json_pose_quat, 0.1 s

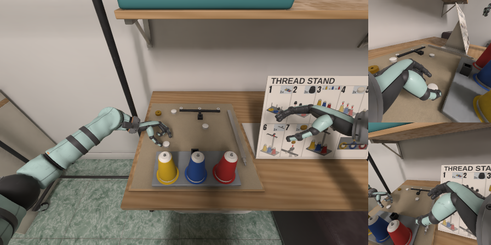R 459 -258 1005, 8 76 -64, 99 -11 0, 60, tips 13 3 105, 18 75 105, 3 76 105. L 563 75 820, -47 -61 -64, -79 61 0, 25, tips 13 -13 104, 13 -66 105, 5 -37 62. Base. Head 0 31. Camera 208 -1 1273, 71 0 -71, 0 -100 0
{"right": {"position": [0.459, -0.258, 1.005], "rotation": [0.282, -0.674, -0.606, -0.314], "gripper": 0.060, "thumb": [0.013, 0.003, 0.105], "index": [0.018, 0.075, 0.105], "middle": [0.003, 0.076, 0.105]}, "left": {"position": [0.563, 0.075, 0.820], "rotation": [0.380, 0.402, -0.812, 0.187], "gripper": 0.025, "thumb": [0.013, -0.013, 0.104], "index": [0.013, -0.066, 0.105], "middle": [0.005, -0.037, 0.062]}, "base": [0.000, 0.000, 0.000], "head": [-0.001, 0.546]}

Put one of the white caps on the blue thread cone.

{"right": {"position": [0.460, -0.258, 1.005], "thumb": [0.013, 0.003, 0.104], "index": [0.018, 0.076, 0.106]}, "left": {"position": [0.563, 0.074, 0.817], "gripper": 0.026, "thumb": [0.013, -0.014, 0.104], "middle": [0.005, -0.037, 0.063]}}
